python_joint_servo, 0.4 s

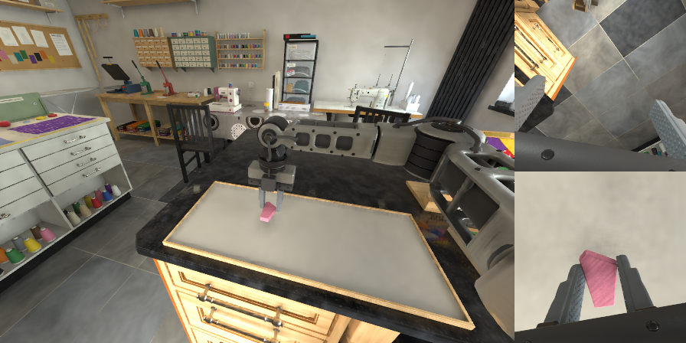R joints 93 46 -94 92 -88 88 86, 485 -229 61, 0 0 -100, -64 -77 0, 34. L joints 15 141 34 99 -24 115 -145, 218 263 432, 0 0 -100, 0 100 0, 110. Torso joints 449. Base. Head -23 31. Camera 123 -35 411, 79 -34 -51, -39 -92 0
right.servo_j([1.631, 0.805, -1.646, 1.613, -1.534, 1.537, 1.495])
right.gripper.move(0.034)
left.servo_j([0.255, 2.458, 0.585, 1.723, -0.421, 2.011, -2.529])
left.gripper.move(0.110)
torso.move(0.449)
base.move(0.000, 0.000, 0.000)
head.move(-0.403, 0.535)

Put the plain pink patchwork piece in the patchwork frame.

right.servo_j([1.661, 1.108, -1.629, 1.838, -1.528, 1.583, 1.706])
right.gripper.move(0.028)
